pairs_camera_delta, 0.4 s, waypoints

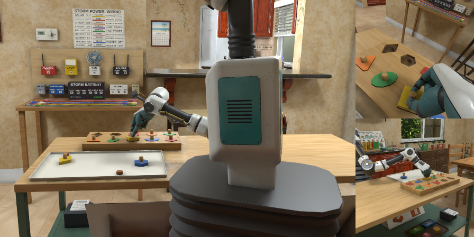R -201 67 1551, -37 93 6, -36 -20 91, 3, tips 15 34 124, 16 60 125, 7 45 62, -10 42 56, -22 42 50. Base. Camera 461, 2 -98 -21

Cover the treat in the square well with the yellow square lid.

position x=+0 y=+11 z=+2 grip=-3 thumb thumb_x=+1 thumb_y=+13 thumb_z=-4 index index_x=+2 index_y=-13 index_z=-4 middle middle_x=+0 middle_y=+0 middle_z=+0 ring ring_x=+0 ring_y=+0 ring_z=+0 little little_x=+0 little_y=+0 little_z=+0 | base forward=+0 left=+0 turn_left=+0.0
